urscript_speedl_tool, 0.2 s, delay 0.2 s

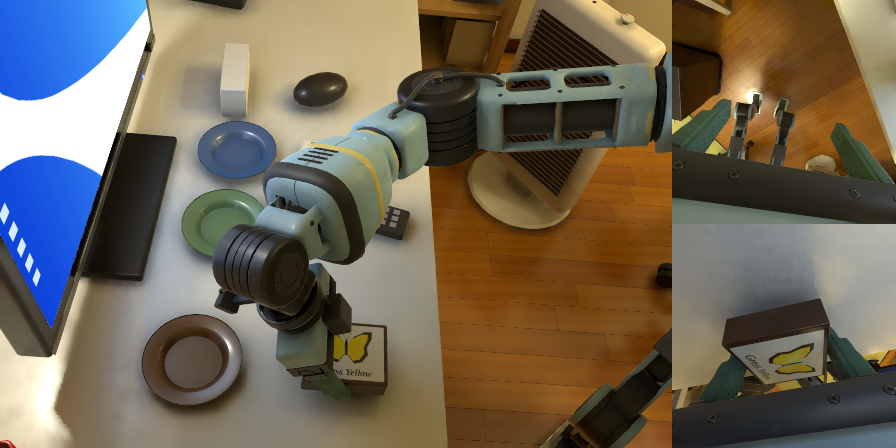R 67 725 354, 45 89 -1, 3 0 100, 79. L 385 477 146, 0 100 0, -68 0 73, 110. Camera 764, 7 79 60, 100 -9 0

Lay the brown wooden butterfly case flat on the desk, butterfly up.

speedl(in_tool([0.012, -0.001, 0.027, 0.00, 0.00, 0.00]), a=5) # right
rq_move(94) # right
speedl(in_tool([0.000, 0.000, 0.000, 0.00, 0.00, 0.00]), a=5) # left
rq_move(0) # left
